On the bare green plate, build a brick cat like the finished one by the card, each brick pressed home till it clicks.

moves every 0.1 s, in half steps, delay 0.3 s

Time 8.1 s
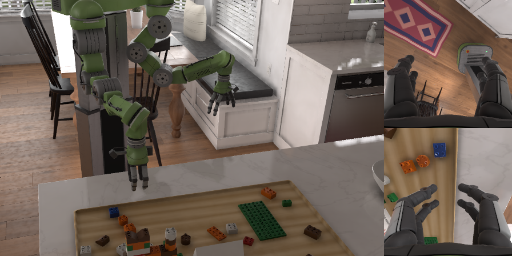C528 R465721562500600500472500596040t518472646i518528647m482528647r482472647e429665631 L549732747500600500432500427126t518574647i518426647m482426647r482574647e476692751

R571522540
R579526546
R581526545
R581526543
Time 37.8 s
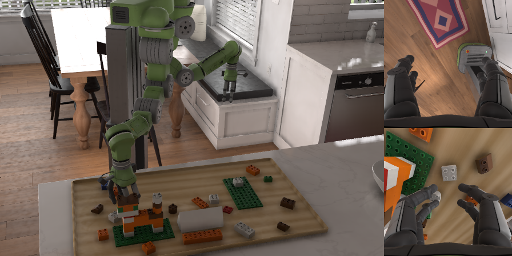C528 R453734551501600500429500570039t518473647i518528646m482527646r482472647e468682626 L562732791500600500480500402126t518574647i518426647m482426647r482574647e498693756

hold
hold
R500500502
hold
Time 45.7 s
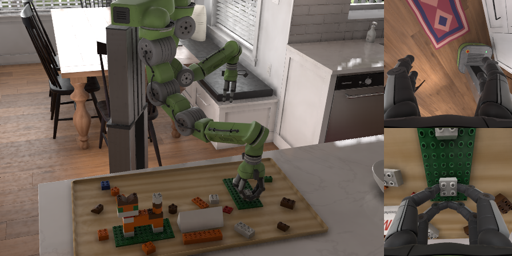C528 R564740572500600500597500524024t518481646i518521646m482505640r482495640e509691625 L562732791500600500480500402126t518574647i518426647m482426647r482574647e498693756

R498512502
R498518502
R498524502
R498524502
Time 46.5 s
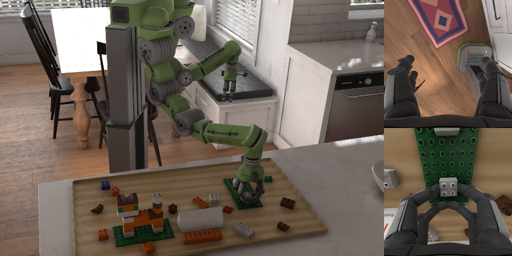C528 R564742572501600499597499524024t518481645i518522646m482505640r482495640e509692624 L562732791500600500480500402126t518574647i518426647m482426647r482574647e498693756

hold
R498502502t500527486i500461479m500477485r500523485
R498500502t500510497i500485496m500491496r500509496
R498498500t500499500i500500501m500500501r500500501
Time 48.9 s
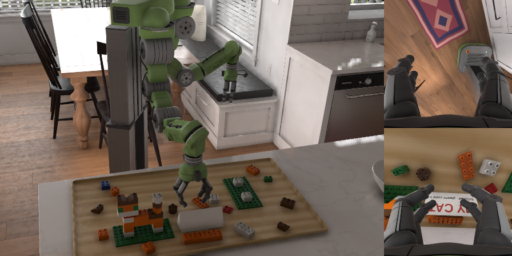C528 R510731555502600500594499535053t518466647i518535647m482534647r482466646e485690625 L562732791500600500480500402126t518574647i518426647m482426647r482574647e498693756

R375508526500492502500
R379506532498492502500
R383506536500494502500
R399506535500494504500
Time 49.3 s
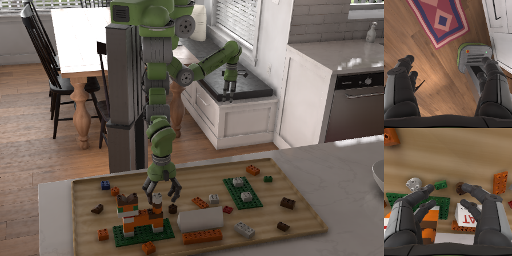C528 R483732556501600500591499540053t518466647i518535647m482534647r482466646e477690630 L562732791500600500480500402126t518574647i518426647m482426647r482574647e498693756

R419506531
R449508524500496502500
R472508515
R488506504
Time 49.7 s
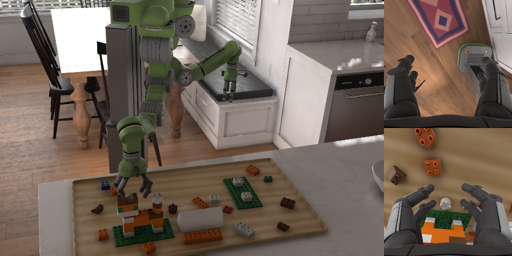C528 R459734563501600499589499545053t518466647i518535647m482534647r482466646e471690637 L562732791500600500480500402126t518574647i518426647m482426647r482574647e498693756

R496506500
R498504500
hold
hold
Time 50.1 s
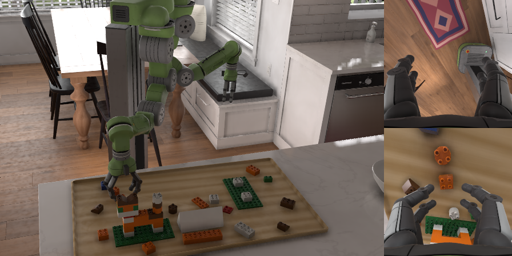C528 R451735566501600499588500547053t518466647i518535647m482534647r482466646e470691639 L562732791500600500480500402126t518574647i518426647m482426647r482574647e498693756

hold
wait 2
R502500502
hold
hold
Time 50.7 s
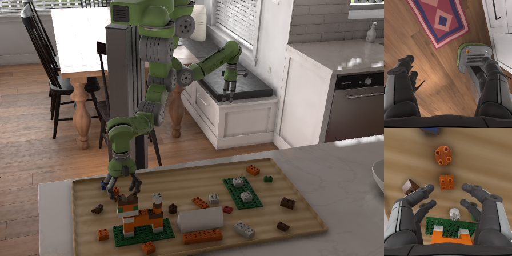C528 R451736566500600499588500547053t518466647i518535647m482534647r482466646e470691639 L562732791500600500480500402126t518574647i518426647m482426647r482574647e498693756

hold
R500516500500494500500t500506500i500494500m500494500r500505500
R498530498500490500500t500512500i500489500m500489500r500511500
R498534498500492500500t500513500i500488500m500488500r500512500
R498528500t500513500i500488500m500488500r500512500
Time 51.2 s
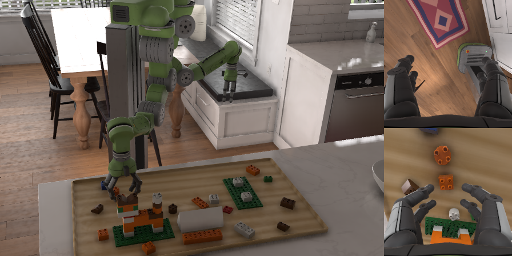C528 R451736566500600499588500547053t518466647i518535647m482534647r482466646e470691639 L562732791500600500480500402126t518574647i518426647m482426647r482574647e498693756

R500518502t500506500i500489500m500489500r500511500
R500508502t500500499i500500499m500494500r500505500
Ri500500499m500495500r500505500
Rt500517494i500479492m500483492r500516493
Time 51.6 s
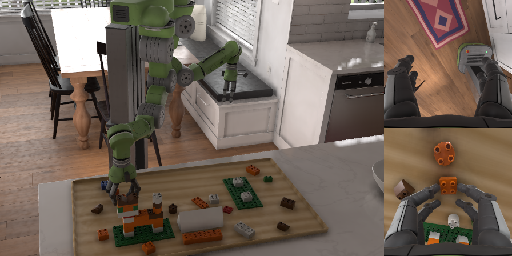C528 R451743566500600500586500551029t518479647i518524647m482522647r482477646e470694640 L562732791500600500480500402126t518574647i518426647m482426647r482574647e498693756

Rt500531486i500461481m500466480r500534481
Rt500539478i500450468m500458468r500542469
Rm500467475r500533475
Rt500536479m500468476r500532476
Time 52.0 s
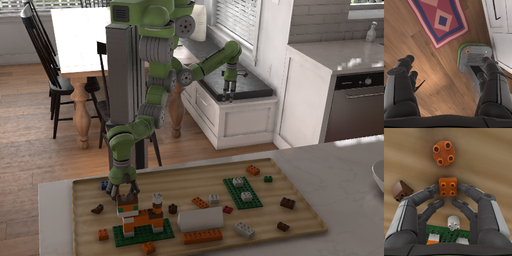C528 R451744566500600500586500551027t518479646i518523646m482512646r482487645e470694640 L562732791500600500480500402126t518574647i518426647m482426647r482574647e498693756

R500496502m500469477r500532477
R500492500
R500484500
R504474500
R518468497
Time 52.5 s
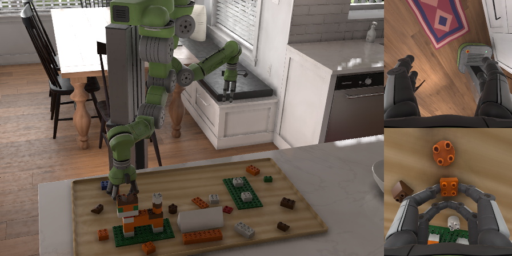C528 R451744566500600500586500551024t518482646i518523646m482504641r482495641e470694640 L562732791500600500480500402126t518574647i518426647m482426647r482574647e498693756

R538464495500502500500
R566466490502506500500
R592468487502508500500
R610472489500508500500
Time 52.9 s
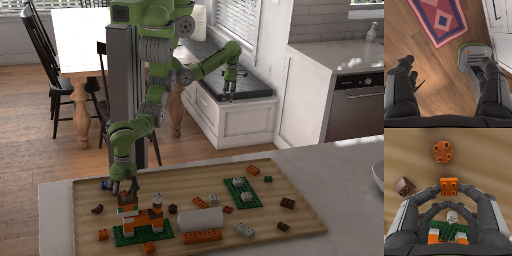C528 R453739566500600499586500551024t518482646i518523646m482504641r482495641e470692639 L562732791500600500480500402126t518574647i518426647m482426647r482574647e498693756

R622476492500508500500
R626482498500508498500
R624486506500510498500
R621488514500510498500
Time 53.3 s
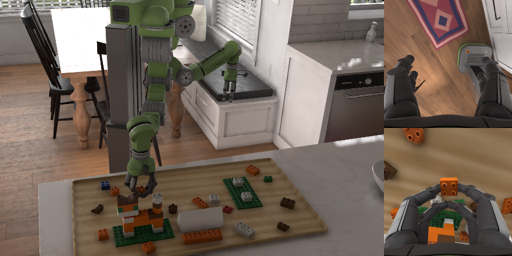C528 R471732563499600500588501547024t518482646i518523646m482504641r482495641e474690637 L562732791500600500480500402126t518574647i518426647m482426647r482574647e498693756

R619492522500510498500
R617494530500510498500
R615498538500508498500
R613500544500508498500
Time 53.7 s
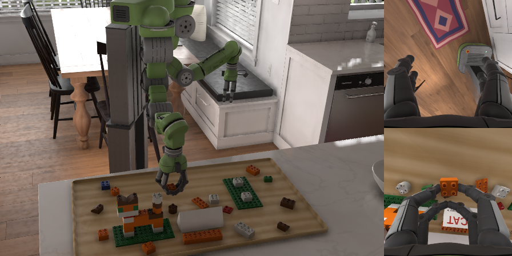C528 R498729564499600500591501540024t518482646i518523646m482504641r482495641e480690635 L562732791500600500480500402126t518574647i518426647m482426647r482574647e498693756

R610502551500510496500
R608504559500510496500
R606506567500508498500
R598508569500508498500
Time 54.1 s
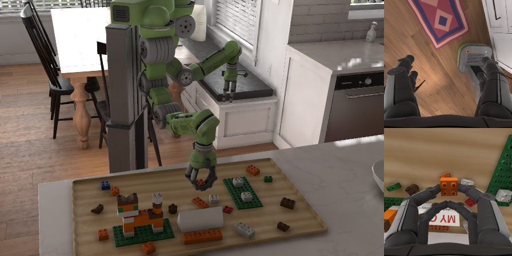C528 R524728572499600500594501534024t518482646i518523646m482504641r482495641e488691635 L562732791500600500480500402126t518574647i518426647m482426647r482574647e498693756

R588510569500508498500
R568512560502506498500
R549512546502506498500
R529512527
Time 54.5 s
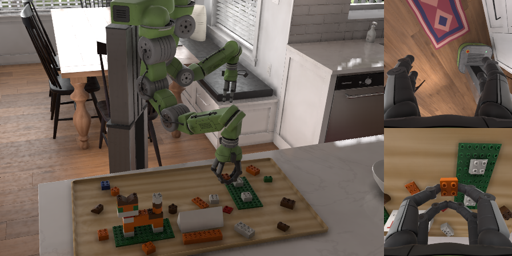C528 R547730585499600499596501528024t518482646i518523646m482504641r482495641e496694637 L562732791500600500480500402126t518574647i518426647m482426647r482574647e498693756

R512512512t500535480i500450469r500531477
R502510504
hold
hold
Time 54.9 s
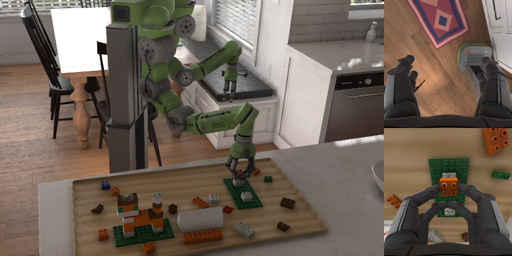C528 R558733595499600500597501524024t518482646i518523646m482504641r482495641e500696638 L563732791500600500480500402126t518574647i518426647m482426647r482574647e498693756

R496500500
hold
hold
hold
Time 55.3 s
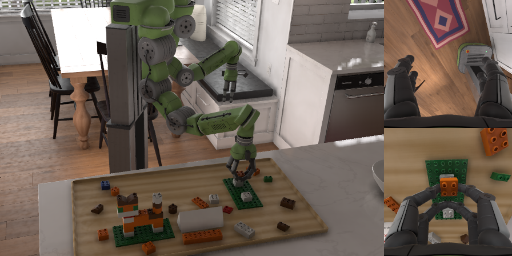C528 R559734596500600500597500524024t518482646i518523646m482504641r482495641e500697639 L562732791500600500480500402126t518574647i518426647m482426647r482574647e498693756

hold
hold
R496498500
hold
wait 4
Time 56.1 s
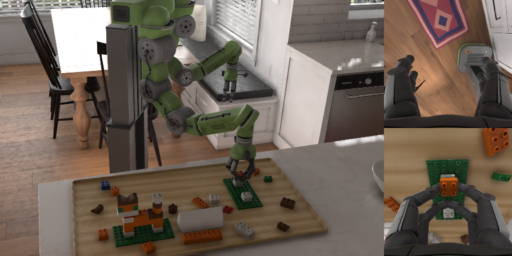C528 R559734596500600500597500524024t518482646i518523646m482504641r482495641e500697639 L562732791500600500480500402126t518574647i518426647m482426647r482574647e498693756

hold
R496504500
R494506500
R496506500
R498506500e500496500
R498506500
R498508500
R498512500
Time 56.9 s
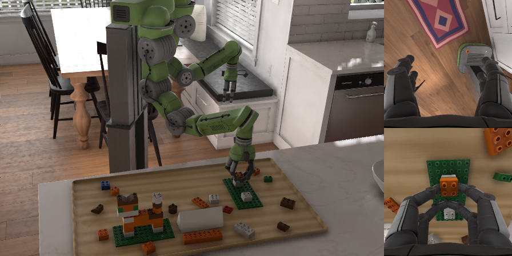C528 R558735596500600500597500524024t518482646i518523646m482504641r482495641e500698639 L562732791500600500480500402126t518574647i518426647m482426647r482574647e498693756

R498518500
R498524502
R498522500
R498514500
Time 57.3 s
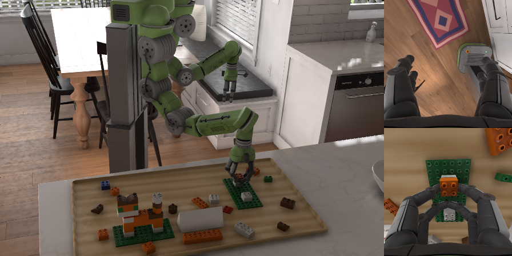C528 R558737595500600500597500524024t518482646i518523646m482504641r482495641e499698639 L562732791500600500480500402126t518574647i518426647m482426647r482574647e498693756

R498504500t500536479r500532476
hold
R498504502
hold
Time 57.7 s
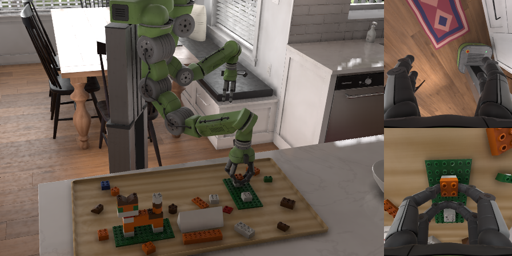C528 R558738595501600500597499524024t518483646i518523646m482504641r482495641e499699639 L562732791500600500480500402126t518574647i518426647m482426647r482574647e498693756

hold
R498502500t500519492i500471489m500482490r500518490
R498500500t501500500i500499500m500499500r500501500
R498498500t500499500i500501500m500501500r500499500
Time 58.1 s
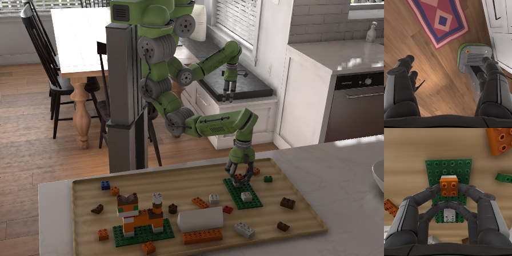C528 R558738595500600500597500524024t518483646i518523646m482504641r482495641e499699639 L562732791500600500480500402126t518574647i518426647m482426647r482574647e498693756

Rt500499500i500501500m500501500r500499500
R498498500t500499499i500501499m500501499r500499499
R498492502t500498500i500502500m500502500r500498500
R498478502t500492500i500507500m500514502r500487502
R498464500i500507500m500517503r500484503
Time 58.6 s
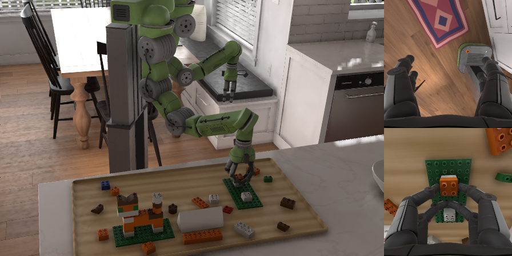C528 R558737595500600500597500524029t519480646i518525647m482506642r482492642e499698639 L563732791500600500480500402126t518574647i518426647m482426647r482574647e498693756

R492460496500498500500t500495500i500504500m500516503r500485503
R482464491500494500500i500499500m500510502r500490502
R461468477500486498500i500497500m500506502r500494502
R439470464502478498500i500497500
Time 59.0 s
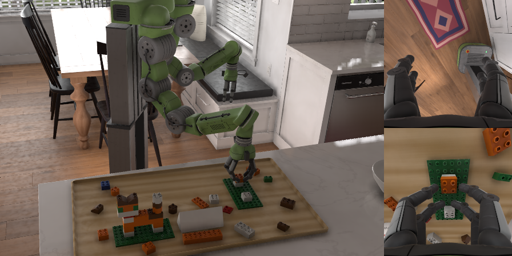C528 R558733595500600500597500524041t519473646i518530646m482516644r482483644e500696639 L562732791500600500480500402126t518574647i518426647m482426647r482574647e498693756

R416470451502470498500i500498500
R402470441500464496500
R394472435500460496500
R392472435500458496500
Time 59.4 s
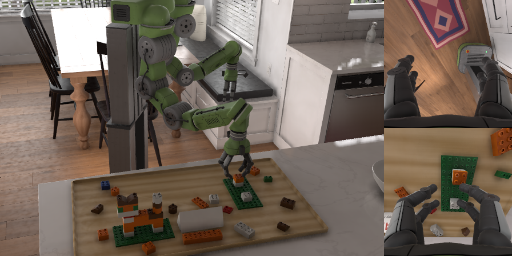C528 R551726591501600500594499533041t519472646i518529646m482527646r482473646e496691638 L563732791500600500480500402126t518574647i518426647m482426647r482574647e498693756

R390472433498458496500
R390472433496458498500
R390470433496460498500
R390470433498460496500
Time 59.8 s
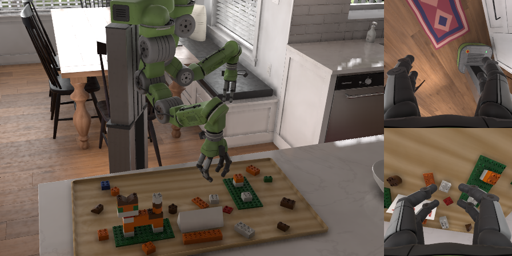C528 R529720577505600502581495558040t519472646i518528646m482527646r482473647e487685637 L562732791500600500480500402126t518574647i518426647m482426647r482574647e498693756

R390468431498458496500
R388466432496458496500
R390464433494458496500
R390464433494458496500
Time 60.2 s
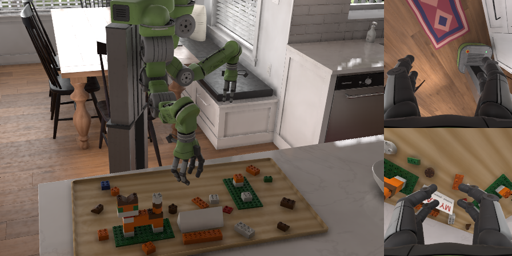C528 R506714563508600502560494580040t519472646i518528646m482527646r482473647e482677632 L562732791500600500480500402126t518574647i518426647m482426647r482574647e498693756

R390460433496460496500
R390460433494460496500
R390464431494458496500
R392472433494460496500
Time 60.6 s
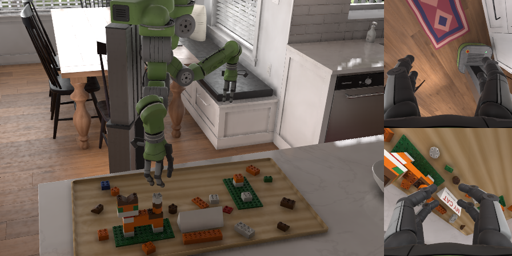C528 R483707549512599503532494595040t519472646i518528646m482527646r482473647e475667621 L562732791500600500480500402126t518574647i518426647m482426647r482574647e498693756

R398490437492462496500
R412514447492466496500e452496441
R433538460494474498500
R453554471496482500500
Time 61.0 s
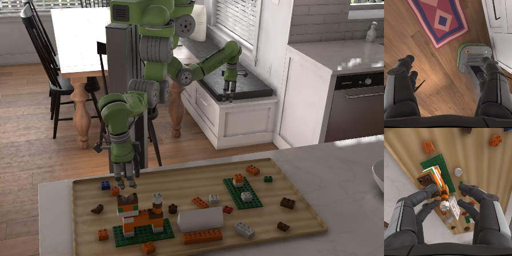C528 R459700534515599504502496600040t519472646i518528646m482527646r482473647e464655605 L562732791500600500480500402126t518574647i518426647m482426647r482574647e498693756

R478572485496490500500
R494584494
R502590500
R502588500
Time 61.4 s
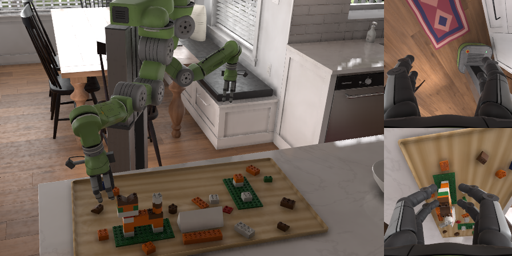C528 R444707525517599504482499598040t519472646i518528646m482527646r482473647e456655595 L562732791500600500480500402126t518574647i518426647m482426647r482574647e498693756

R502578502
R502562500
R502538502
R500514502
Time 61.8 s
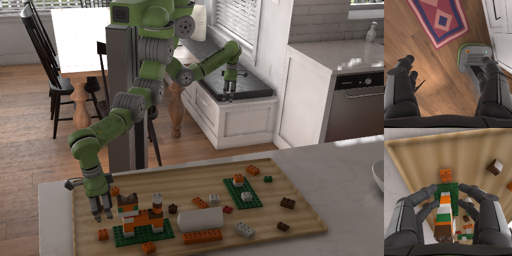C528 R443726524517599504480499598040t519472646i518528646m482527646r482473647e455666595 L562732791500600500480500402126t518574647i518426647m482426647r482574647e498693756

hold
R500500502
hold
R500498502
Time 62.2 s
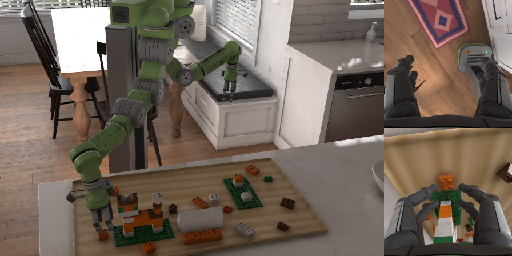C528 R443735524516599503481500598040t519472646i518528646m482527646r482473647e455670595 L562732791500600500480500402126t518574647i518426647m482426647r482574647e498693756

R502498502500498500500
R506504502500490500500
R510512502500482500500
R510522502500482500500
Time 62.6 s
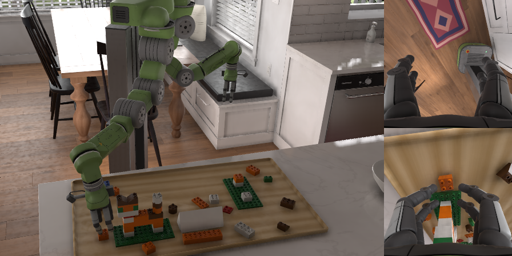C528 R443735524516599503481500598040t519472646i518528646m482527646r482473647e455670595 L562732791500600500480500402126t518574647i518426647m482426647r482574647e498693756

R506526502500488500500
R502520502498494500500
R500512504
R498508504
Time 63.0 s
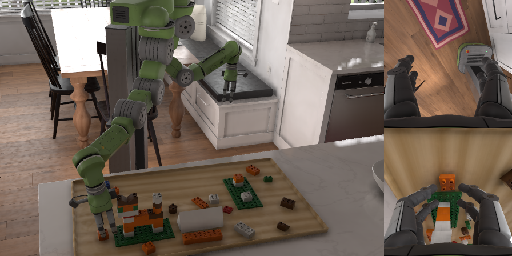C528 R445739524516599505470500595040t519472646i518528646m482527646r482473647e456670594 L562732791500600500480500402126t518574647i518426647m482426647r482574647e498693756

R498506502
hold
hold
R500498502
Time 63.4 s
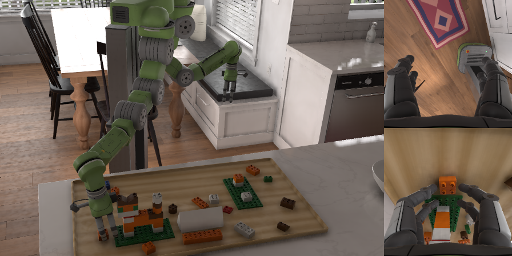C528 R445742524516599505468500595040t519472646i518528646m482527646r482473647e456672594 L562732791500600500480500402126t518574647i518426647m482426647r482574647e498693756

hold
hold
hold
R500498504
R502498504
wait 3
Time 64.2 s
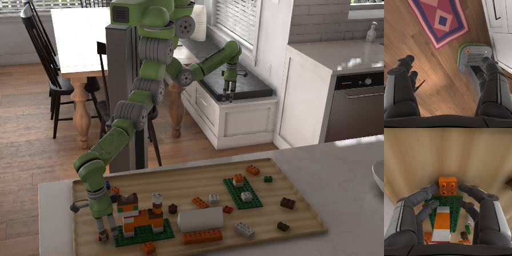C528 R445742524516599505468500595040t519472646i518528646m482527646r482473647e456672595 L562732791500600500480500402126t518574647i518426647m482426647r482574647e498693756

Rt500505500i500495500m500495500r500506500
Rt500511500i500489500m500489500r500511500
Rt500511500i500488500m500488500r500512500
Rt500503500i500495499m500495499r500505499
Rt500514493i500477490m500480491r500520490
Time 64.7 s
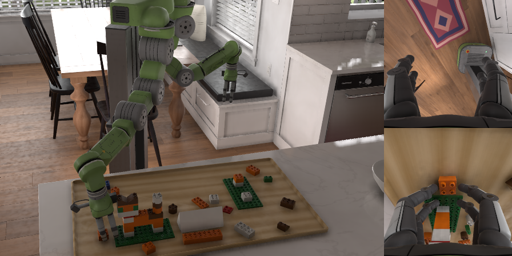C528 R445742524516599505468500595036t519475646i518526646m482525646r482475647e457672595 L562732791500600500480500402126t518574647i518426647m482426647r482574647e498693756

Rt500527485i500460477m500466479r500535478
Rt500534480i500454469m500461472r500539472
Ri500455471m500471480r500529480
R500496502t500535481i500452469m500470479r500530480
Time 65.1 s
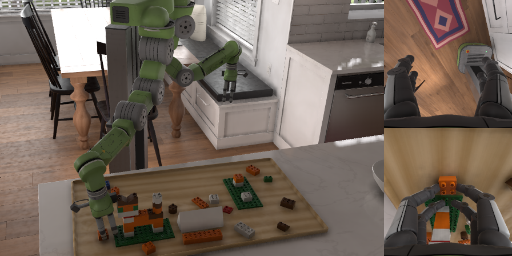C528 R445742524516599505468500595026t519479646i518521646m482509642r482492642e457672595 L562732791500600500480500402126t518574647i518426647m482426647r482574647e498693756

R500494502
R500482502
R500462502
R498442502
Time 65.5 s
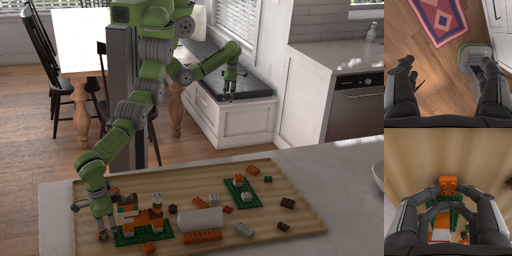C528 R445742524516599505468500595024t519481645i518521646m482505640r482496640e457672595 L562732791500600500480500402126t518574647i518426647m482426647r482574647e498693756

R498426504
R498412504
R500404502
R502402502
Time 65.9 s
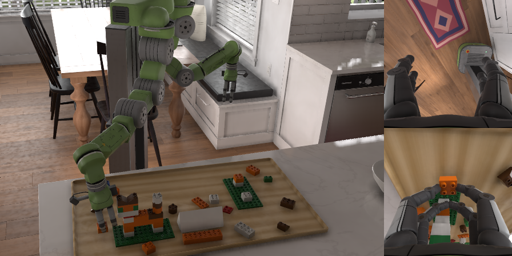C528 R445733524516599505468501595024t519481645i518521646m482506640r482496640e457670595 L562732791500600500480500402126t518574647i518426647m482426647r482574647e498693756

R506400504
R518404507
R538414511502500500500
R565428516502502500500e530470509
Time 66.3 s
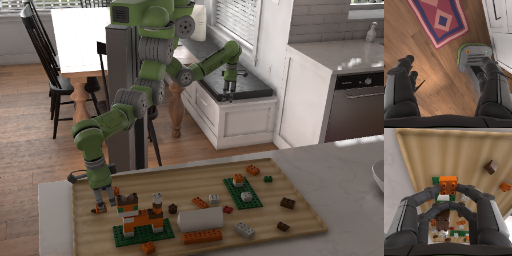C528 R445713524516599504468501595024t519481645i518521646m482506640r482496640e457661595 L562732791500600500480500402126t518574647i518426647m482426647r482574647e498693756

R591442523e543486517
R611460531
R619476534502502500500
R623492538
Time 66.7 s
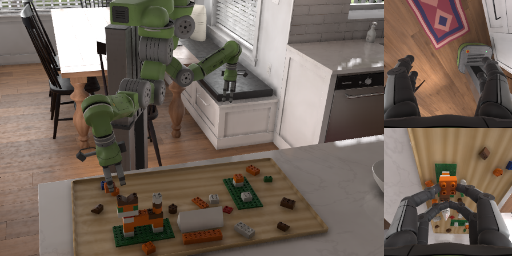C528 R456696526515599504469501595024t519481645i518521646m482506640r482496640e461652597 L562732791500600500480500402126t518574647i518426647m482426647r482574647e498693756

R621506540502502498500
R617518542500502498500
R618526546500502498500
R618534550
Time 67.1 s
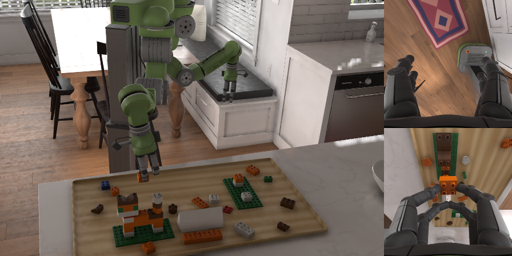C528 R481691533515599504470500596024t519481645i518521646m482506640r482496640e472652603 L562732791500600500480500402126t518574647i518426647m482426647r482574647e498693756

R616540552502502498500e543538537
R614546554e539534537
R612550554500502500500
R610552559500502500500
